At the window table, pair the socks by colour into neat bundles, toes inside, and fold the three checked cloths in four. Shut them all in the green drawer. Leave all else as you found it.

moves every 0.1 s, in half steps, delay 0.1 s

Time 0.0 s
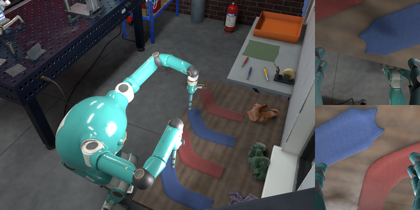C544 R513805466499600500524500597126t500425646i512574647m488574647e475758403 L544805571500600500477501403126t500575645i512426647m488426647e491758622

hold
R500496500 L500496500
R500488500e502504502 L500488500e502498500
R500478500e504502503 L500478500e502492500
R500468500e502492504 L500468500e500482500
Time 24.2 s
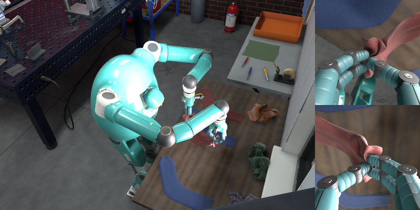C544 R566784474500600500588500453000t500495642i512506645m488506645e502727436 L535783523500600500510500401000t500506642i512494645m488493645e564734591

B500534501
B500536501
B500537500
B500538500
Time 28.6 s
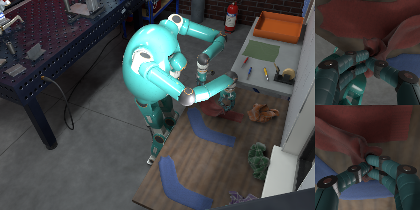C544 R593799544500600500590500455000t500495642i512506645m488506645e529735505 L561799590500600501514501401000t500506642i512494645m488493645e597744655

R522530514 L520530515
R520530515 L519530513
R519528513 L521528512
R519528511 L519528511
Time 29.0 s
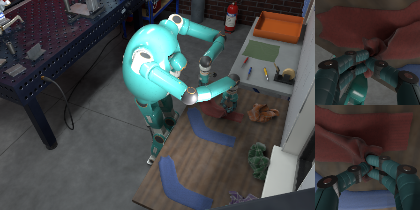C544 R598805547500600500590500455000t500495642i512506645m488506645e533739510 L565805593500600501514501401000t500506642i512494645m488493645e597747660

R517528512500498500500 L517528512
R517528512 L519526511
R516526510 L516526510
R516524510 L515524508
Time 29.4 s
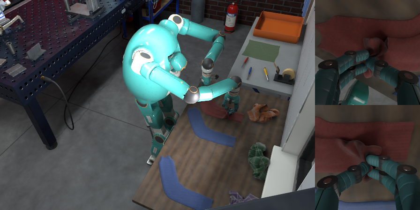C544 R601811549500600500590500456000t500495642i512506645m488506645e536742515 L569811596500600501513501401000t500506642i512494645m488493645e597749665

R513524509 L513524509
R511522508 L511522508
R510518506 L510518506
R509514505 L509514505
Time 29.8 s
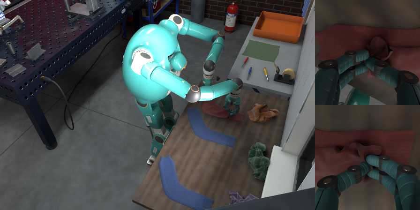C544 R604817551500600500590500456000t500495642i512506645m488506645e538744520 L572817598500600501513501401000t500506642i512494645m488493645e596751668

R506510504 L505510502
L503506501
hold
hold
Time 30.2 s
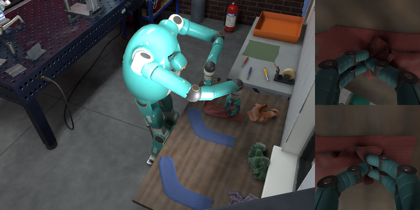C544 R606819552500600500590500456000t500495642i512506645m488506645e539745522 L573819599500600501513501401000t500506642i512494645m488493645e596752669

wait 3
R502500499 L499500503
R505500497 L500498504
R508498498 L502498508
R511496499 L501498511
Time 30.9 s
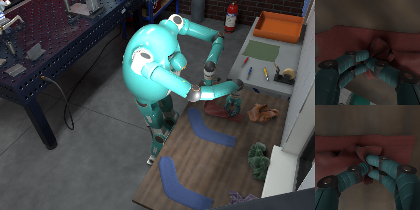C544 R606819552500600500590500456000t500495642i512506645m488506645e539745522 L573819599500600501513501401000t500506642i512494645m488493645e596752669

R513498498 L501498511
R512498497 L501498511
R510498497 L501498511
R510496497 L501498511
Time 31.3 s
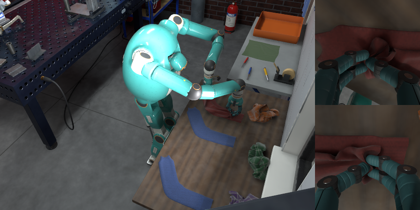C544 R608818551500600500590500456000t500495642i512506645m488506645e540745525 L574818602500600501513501401000t500506642i512494645m488493645e596751672

R510498497 L502498508
R506498499 L501498506
hold
R502500499
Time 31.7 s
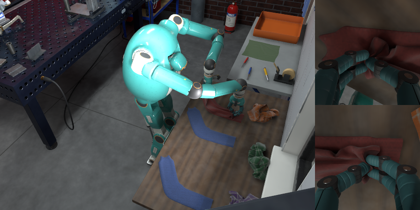C544 R610818551500600500590500456000t500495642i512506645m488506645e541744526 L574818603500600501513501401000t500506642i512494645m488493645e596750674

hold
R500500500
hold
hold
hold
